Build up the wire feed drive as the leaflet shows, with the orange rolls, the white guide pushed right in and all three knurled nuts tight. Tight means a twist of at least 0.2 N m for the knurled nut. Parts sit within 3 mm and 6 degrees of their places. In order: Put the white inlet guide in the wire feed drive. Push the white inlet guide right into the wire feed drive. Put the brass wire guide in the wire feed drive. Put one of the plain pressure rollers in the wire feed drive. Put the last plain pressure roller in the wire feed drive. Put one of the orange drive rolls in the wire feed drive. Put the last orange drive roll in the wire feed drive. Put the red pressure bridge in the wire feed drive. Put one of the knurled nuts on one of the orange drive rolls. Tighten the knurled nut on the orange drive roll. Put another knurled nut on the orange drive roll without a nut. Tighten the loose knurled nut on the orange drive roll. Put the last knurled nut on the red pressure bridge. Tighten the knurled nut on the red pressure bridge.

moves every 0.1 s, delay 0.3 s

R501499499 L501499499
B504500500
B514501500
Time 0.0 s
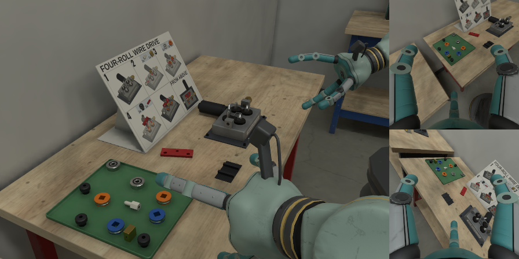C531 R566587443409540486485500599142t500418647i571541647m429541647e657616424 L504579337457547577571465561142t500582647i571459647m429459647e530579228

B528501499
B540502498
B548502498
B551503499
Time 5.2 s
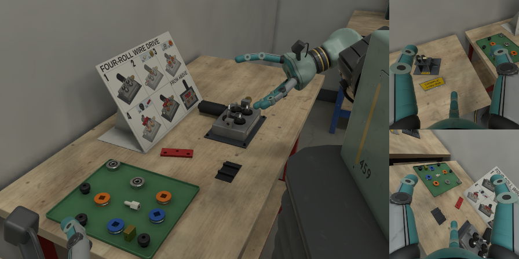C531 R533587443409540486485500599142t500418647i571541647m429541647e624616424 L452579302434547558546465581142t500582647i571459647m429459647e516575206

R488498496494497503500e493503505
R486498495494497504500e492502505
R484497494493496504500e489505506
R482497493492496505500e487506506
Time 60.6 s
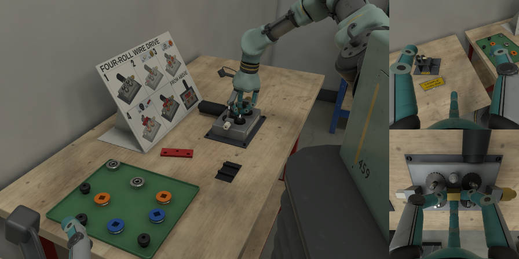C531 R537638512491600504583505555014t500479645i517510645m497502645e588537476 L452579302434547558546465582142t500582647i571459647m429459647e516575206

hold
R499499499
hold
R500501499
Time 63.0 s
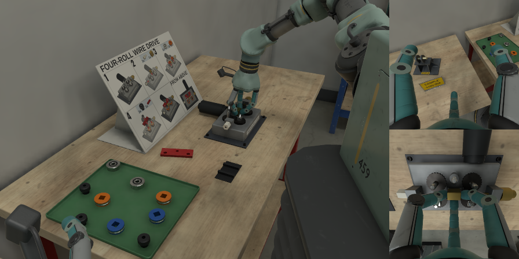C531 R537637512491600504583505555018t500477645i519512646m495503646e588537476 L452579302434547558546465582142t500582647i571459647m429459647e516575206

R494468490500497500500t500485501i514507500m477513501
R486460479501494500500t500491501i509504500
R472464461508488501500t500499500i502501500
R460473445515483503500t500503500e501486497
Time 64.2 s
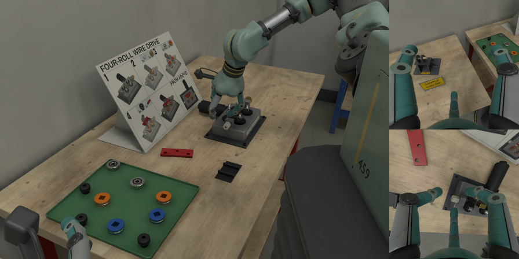C531 R515624485480594527559489580051t500466646i529517646m471516646e588532475 L452579302434547558546465582142t500582647i571459647m429459647e516575206

R488499483505491501500e499531504
R488499482505492501500e498535504
R481498477505488501500e489534504
R468498462506481499500e470532505
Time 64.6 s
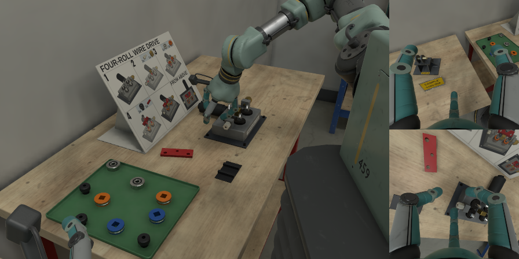C531 R510624480475592531550485585051t500466646i529517646m471516646e585536476 L453579302434547558546465582142t500582647i571459647m429459647e516575206

R454498448506472496500
R443498438505467494500
R436498436502464490500
R432499437497463485500
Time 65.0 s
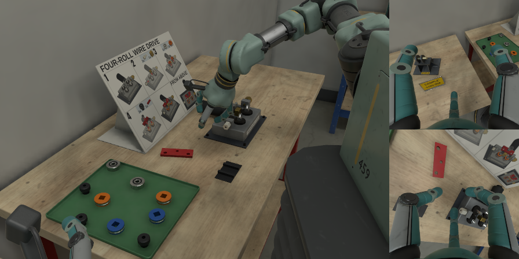C531 R505624473471590533540481589051t500466646i529517646m471516646e584546477 L453579302434547558546465582142t500582647i571459647m429459647e516575206

R429502440493463480500e406521482
R427507442491464477500e402520473
R430515447490467476500e402518464
R440526455490472477500
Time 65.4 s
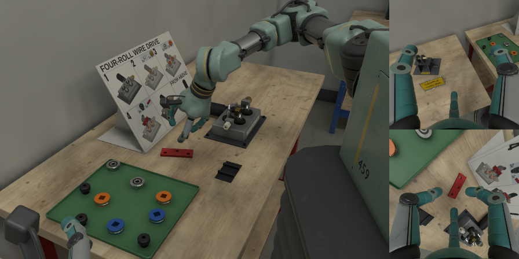C531 R486624455469592525505476597051t500466646i529517646m471516646e563555477 L452579302434547558546465582142t500582647i571459647m429459647e516575206

R454534466491479480500
R472535479493486485500
R487530489
hold
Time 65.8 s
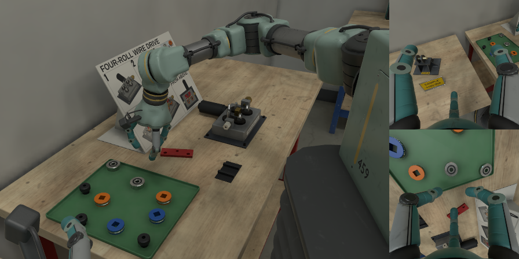C531 R465628439487599507466489593051t500466646i529517646m471516646e534561468 L452579302434547558546465582142t500582647i571459647m429459647e516575206

R500509498499499499500
hold
hold
hold
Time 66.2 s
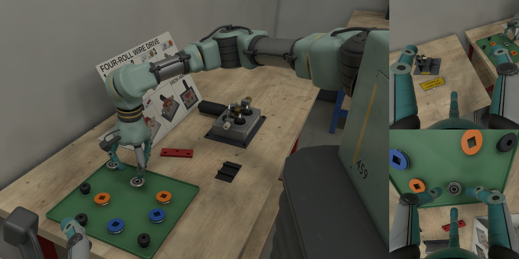C531 R458638433500600500454500589051t500466646i529517646m471516646e522566461 L452579302434547558546465581142t500582647i571459647m429459647e516574206

hold
hold
hold
R502498501
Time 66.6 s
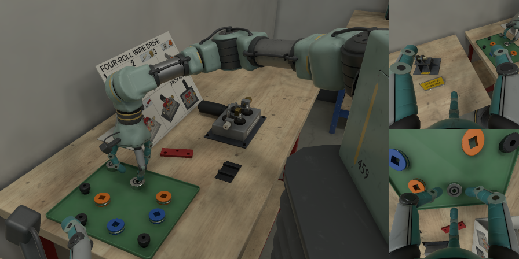C531 R458639433500600500454501589051t500466646i529517646m471516646e522567460 L452579302434547558546465582142t500582647i571459647m429459647e516574206

hold
hold
hold
R501503500
R502508501
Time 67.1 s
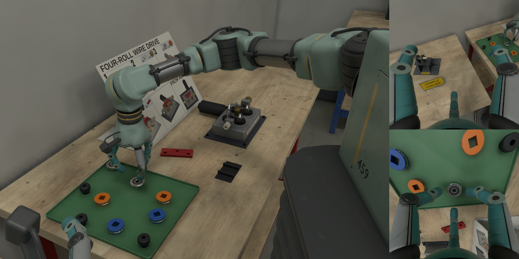C531 R458639433500600500454500589051t500466646i529517646m471516646e522567461 L452579302434547558546465581142t500582647i571459647m429459647e516575206

R502514501
R502518501
R501519500501500501500
R501519500
R501515499
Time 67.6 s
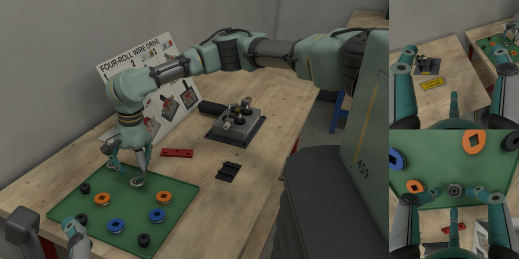C531 R458641433500600500454501589051t500466646i529517646m471516646e522568460 L452579302434547558546465581142t500582647i571459647m429459647e516575206

R501512500
R501508500
R501504500t500503501i497499501m503498501
Rt500511501i491495501m510495501
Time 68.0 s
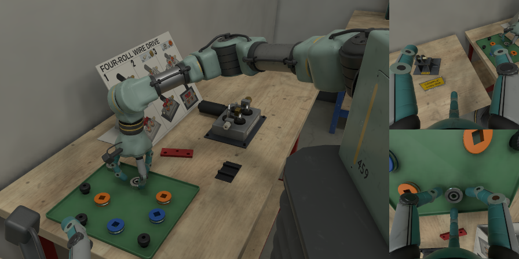C531 R458647434500600500454500589051t500466646i529517646m471516646e522571459 L452579302434547558546465582142t500582647i571459647m429459647e516575206

Rt500511500i490494500
Rt500504499i496497499m505497499
Rt500507497i490494496m510494495
Rt500513494i483490491m517490490
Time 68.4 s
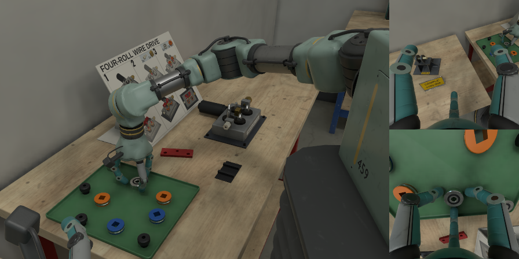C531 R458650434500600500454499589045t500469647i527516647m474515647e522572459 L452579302434547558546465581142t500582647i571459647m429459647e516575206

Rt500516493i480489489m519489489
Ri481489490m518490490
hold
Rm517490491
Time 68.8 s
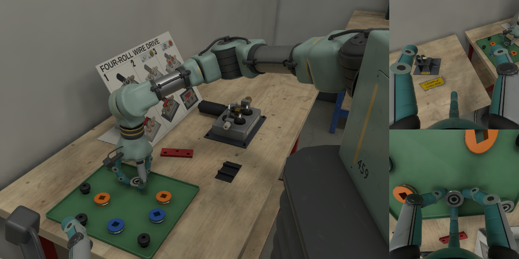C531 R458650434500600500454499589035t500474646i522513646m479512646e522572459 L452579302434547558546465581142t500582647i571459647m429459647e516575206

hold
R501497500
R501490500
R501480500
R503465501501501504500
R507453503503503509500
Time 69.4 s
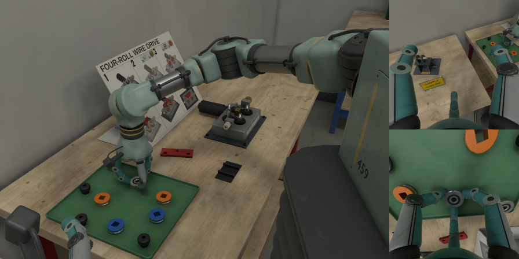C531 R458650434500600500454499589034t500474646i522513646m479512646e522572459 L452579302434547558546465581142t500582647i571459647m429459647e516575206

R519446510508506518500
R531444519512510526500i483488491
R546451529515515531500
R558461538515519534500
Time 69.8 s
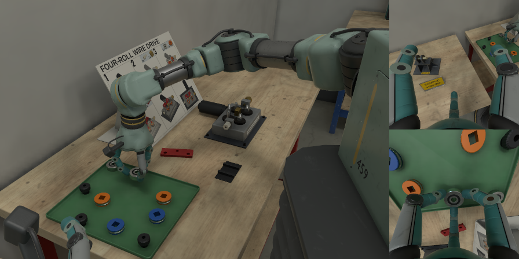C531 R459640434495600502455496589034t500474646i522513646m479512646e524568461 L452579302434547558546465581142t500582647i571459647m429459647e516575206

R565473545514523532500
R566483551513525528500
R558490548510523521500
R547494543506520513500
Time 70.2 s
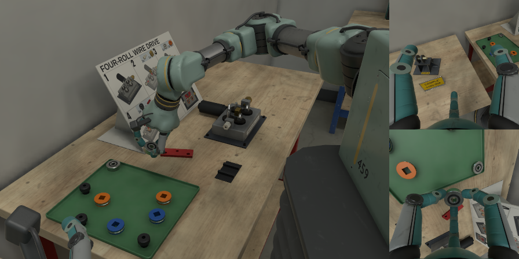C531 R471626444466592520475470592034t500474646i522512646m479512646e543561472 L453579302434547558546465581142t500582647i571459647m429459647e516574206

R538496537503516507500
R532498534502515504500
R527498530501512502500e527492501 Le499500502
R523498525500511502500e523497499
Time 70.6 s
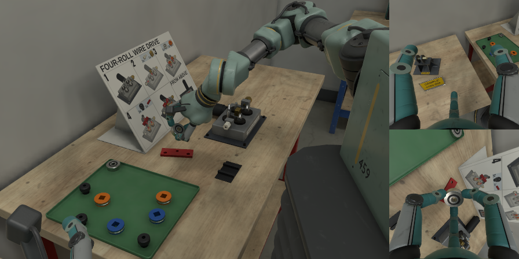C531 R488623459454580539505459591034t500474646i522512646m479512646e566555477 L453579302434547558546465582142t500582647i571459647m429459647e516575206

R519498521500509501500e521502499 Le499500501
R518499519500508501500
R516499517500507501500
R515499517500507501500
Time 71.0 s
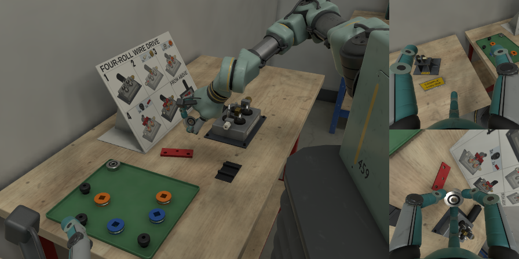C531 R496623468458578545517458589034t500474646i522512646m479512646e575551478 L452579302434547558546465582142t500582647i571459647m429459647e516575206

R515499517499507501500
R516498519498508500500
R525498532492512496500e526499496
R536497548483518491500e534499495
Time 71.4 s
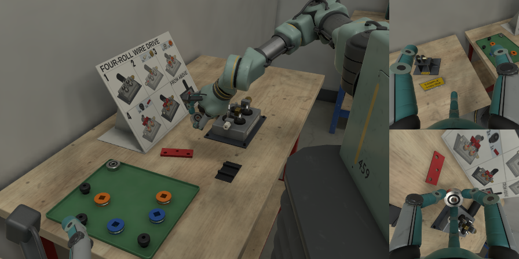C531 R501623474461578548525458588034t500474646i522512646m479512646e581552477 L452579302434547558546465581142t500582647i571459647m429459647e516575206

R544497562473522486500e534500494
R548497567466523483500
R544500563462520483500
R539504555462516484500
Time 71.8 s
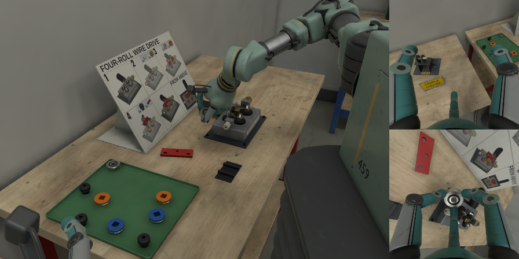C531 R508623484471584545534465587034t500474646i522512646m479512646e588551477 L452579302434547558546465581142t500582647i571459647m429459647e516575206

R528509540469511488500
R518514525479507493500
R510513512
hold
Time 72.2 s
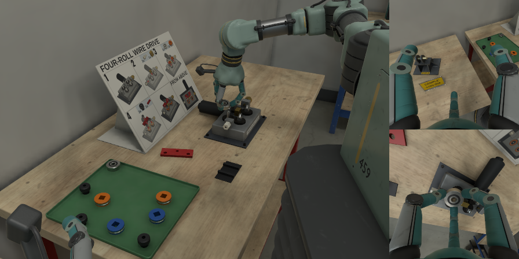C531 R523625503495599514549490587034t500474646i522512646m479512646e593551476 L453579302434547558546465582142t500582647i571459647m429459647e516574206

R503503501
Rm516490492
hold
hold
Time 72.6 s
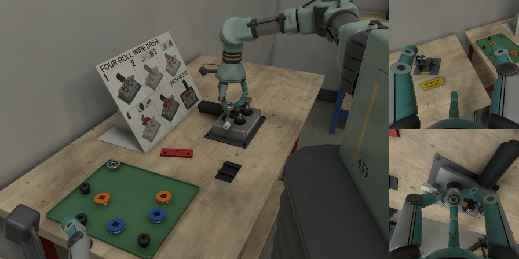C531 R526629507500600500552500585034t500474646i522512646m479512646e587551477 L452579302434547558546465582142t500582647i571459647m429459647e516574206

hold
hold
hold
R501498497
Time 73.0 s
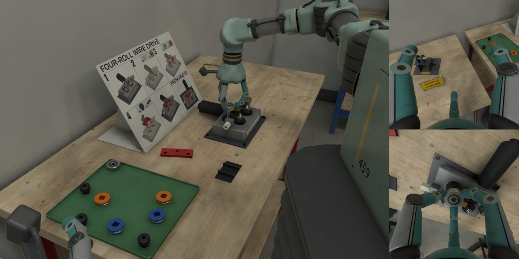C531 R526630508500600500553500585034t500474646i522512646m479512646e587551477 L452579302434547558546465582142t500582647i571459647m429459647e516574206

hold
hold
hold
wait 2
R500499498
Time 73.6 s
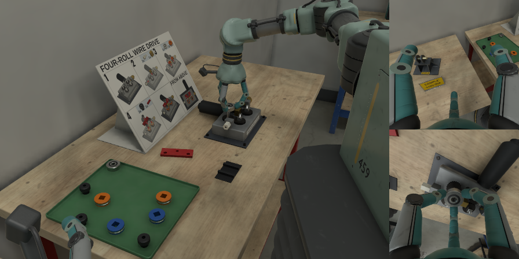C531 R526630507500600500553500585034t500474646i522512646m479512646e587551477 L452579302434547558546465582142t500582647i571459647m429459647e516574206

R500501498
R500503498
R501505499
R501506499
R501506499
R501506499
R501505499
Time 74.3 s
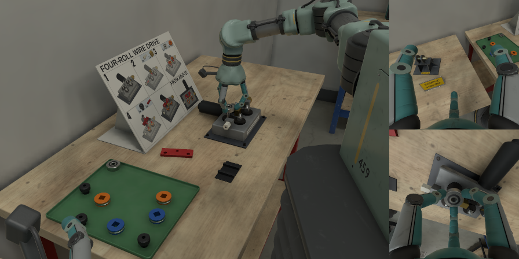C531 R526631507500600500553500585034t500474646i522512646m479512646e587551477 L452579302434547558546465582142t500582647i571459647m429459647e516574206

R500506498
R500506498
R500506498
R501506498
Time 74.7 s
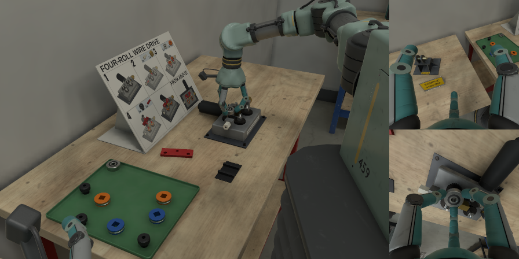C531 R526633507500600500553500585034t500474646i522512646m479512646e586551477 L453579302434547558546465582142t500582647i571459647m429459647e516574206

R501506498
R501506498
R500506499
R500504499
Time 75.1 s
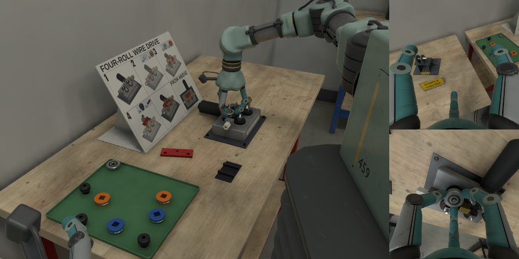C531 R526636507500600500553500585034t500475646i522512646m478512646e585551477 L452579302434547558546465582142t500582647i571459647m429459647e516574206

hold
R501498499
hold
hold
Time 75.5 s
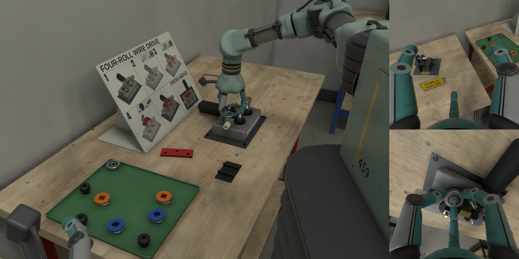C531 R526638507500600500553500585034t500475646i521512646m478512646e584551477 L452579302434547558546465582142t500582647i571459647m429459647e516574206

hold
hold
hold
R500498498t500512495i485490493m515491494
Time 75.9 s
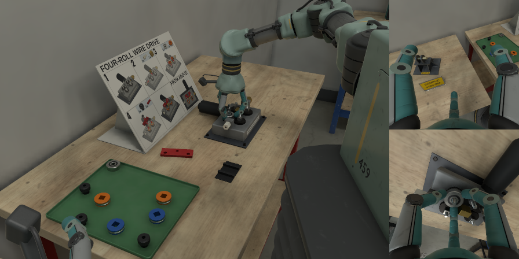C531 R526638507500600500553500585034t500475646i521512646m478512646e584551477 L452579302434547558546465582142t500582647i571459647m429459647e516574206

Rt500505498i494496497m506496497
Rt500499500i501500500m499500500
R501497498t500498500i502501500m499501500
R501490499t500497500i502501500m498501500
R500481498t500499500i500499500m500499500
R496469492502499501500t500497500i502501500m497501500
R489461483505498503500t500495500i504502500m495503500
R476463466511495506500i505503500
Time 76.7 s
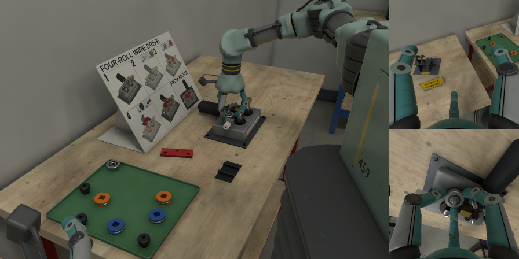C531 R526637507500600500553500585039t500473646i524514646m476514646e584551477 L452579302434547558546465582142t500582647i571459647m429459647e516574206

R464471450516492508500t500496501i504502501
R454482437520487511500
R449490430521484513500
R447496427520482514500
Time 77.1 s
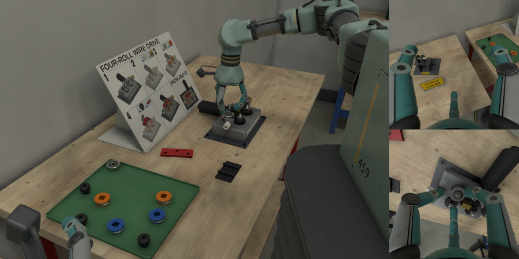C531 R523628503497600504551498586047t500468646i527515646m472515646e588550477 L452579302434547558546465582142t500582647i571459647m429459647e516574206

R447498426518480514500
R446498427513480513500
R446498429509479510500
R443498432504479506500
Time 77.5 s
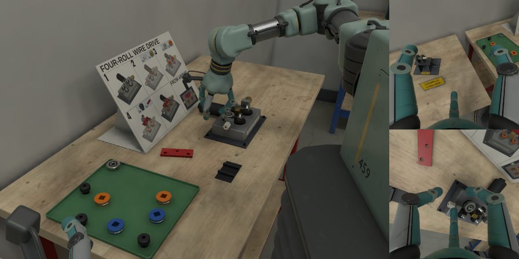C531 R508624485484596524539484591051t500466647i529517647m471516646e585549477 L452579302434547558546465582142t500582647i571459647m429459647e516574206

R440498435501479503500e428508494
R435498440497479498500
R430498447495479493500
R425499462493479486500
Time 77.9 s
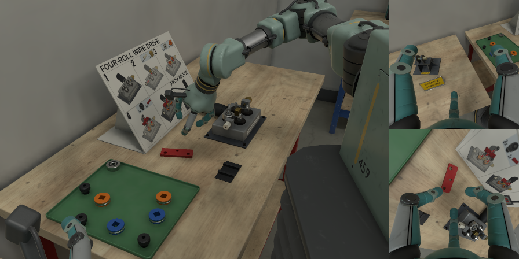C531 R490624464468590530521476595051t500466647i529517647m471516646e569552478 L452579302434547558546465582142t500582647i571459647m429459647e516574206

R422501477492480482500
R427504494492483481500
R435507508492486482500
R444510518493488484500
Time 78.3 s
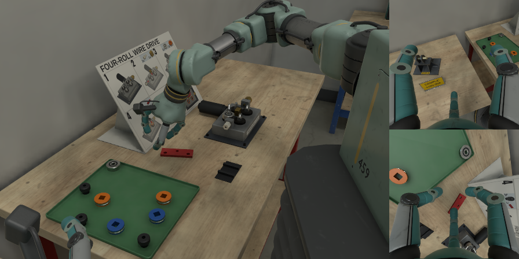C531 R469624447467592520499479598051t500466647i529517647m471516646e546554474 L452579302434547558546465582142t500582647i571459647m429459647e516574206

R455517521494490485500
R464523519494492487500
R473528514494494488500
R483530509496496492500
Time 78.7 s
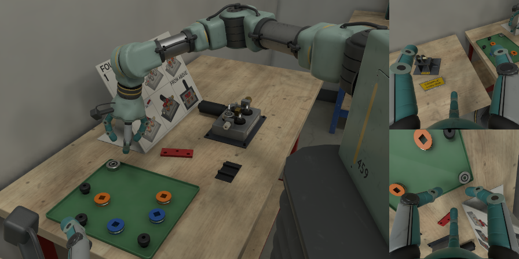C531 R448627447485599508480489597051t500466647i529517647m471516646e524554464 L452579302434547558546465582142t500582647i571459647m429459647e516574206

R491527505497497495500
R498518502
hold
R502502500
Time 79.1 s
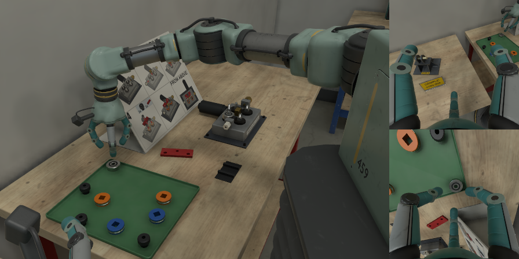C531 R438635452498600500471499596051t500466647i529517647m471516646e509560451 L452579302434547558546465582142t500582647i571459647m429459647e516574206

hold
hold
hold
hold
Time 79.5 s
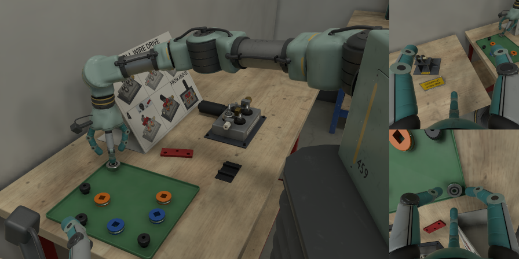C531 R438640453500600499470501595051t500466647i529517647m471516646e507564448 L452579302434547558546465581142t500582647i571459647m429459647e516574206

hold
R502498500
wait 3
R502499500501508500500t500501500i498499500m501500500
R502500500501516500500t500506499i492496498m507497499
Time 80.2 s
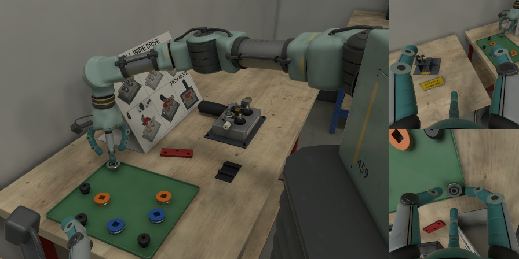C531 R438640453500600499470501595051t500466647i529517647m471516646e507564448 L452579302434547558546465581142t500582647i571459647m429459647e516574206

R502502499501523500500t500502500i498499500m502499500
R502504499500526500500t500506498i492496497m507496498
R502507499500527500500t500499501i503502501m498501501
R502508499500527500500
R502510499500527500500t500497501
